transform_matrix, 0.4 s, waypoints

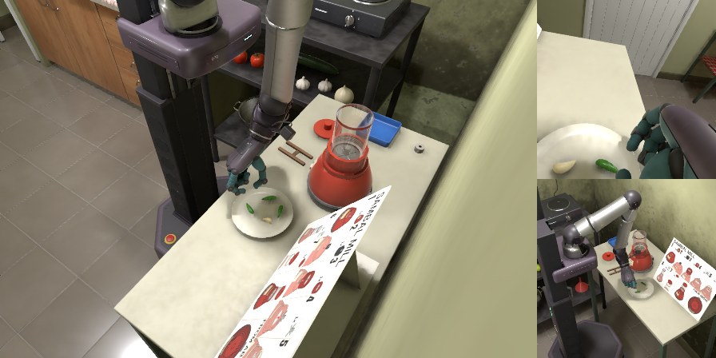R 343 -139 62, 29 -13 -95, -41 -91 0, 11, tips 17 28 106, 18 65 107, 7 43 73, -10 40 65, -21 39 59. Base. Camera 738 -569 803, -40 51 -77, 79 62 0
matrix: 0.866 -0.408 0.288 0.343 -0.388 -0.913 -0.126 -0.139 0.315 -0.002 -0.949 0.062; gripper: 0.011; thumb: 0.017 0.028 0.106; index: 0.018 0.065 0.107; middle: 0.007 0.043 0.073; ring: -0.010 0.040 0.065; little: -0.021 0.039 0.059
base: 0.000 0.000 0.000

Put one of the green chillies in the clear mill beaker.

matrix: 0.870 -0.404 0.284 0.341 -0.384 -0.915 -0.124 -0.140 0.310 -0.002 -0.951 0.045; gripper: 0.012; thumb: 0.017 0.027 0.107; index: 0.018 0.067 0.108; middle: 0.007 0.043 0.074; little: -0.021 0.039 0.060
base: 0.000 -0.001 0.000
